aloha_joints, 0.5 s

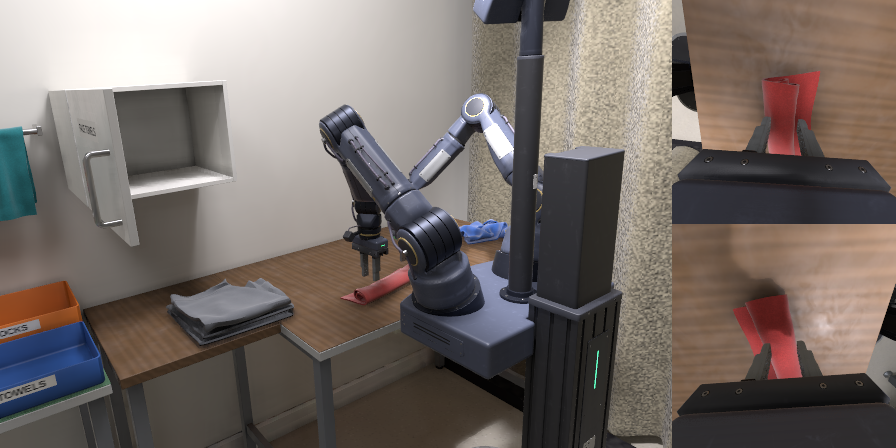R joints -5 48 12 103 -45 43 -44, 456 -94 75, 2 0 -100, -100 -8 -2, 36. L joints -9 48 10 106 -45 41 -32, 438 75 76, 2 0 -100, 100 7 2, 37. Torso joints 537. Base. Camera -707 957 665, 80 -53 -28, -57 -82 -6
[-0.163, 0.839, 0.181, 1.847, -0.779, 0.710, -0.552, 0.34, -0.085, 0.844, 0.214, 1.799, -0.786, 0.746, -0.765, 0.33, 0.537, 0.000, 0.000, 0.000]

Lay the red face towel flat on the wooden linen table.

[-0.237, 0.861, 0.084, 1.927, -0.841, 0.580, -0.349, 0.35, -0.074, 0.868, 0.177, 1.844, -0.876, 0.647, -0.793, 0.33, 0.536, 0.000, 0.000, 0.000]
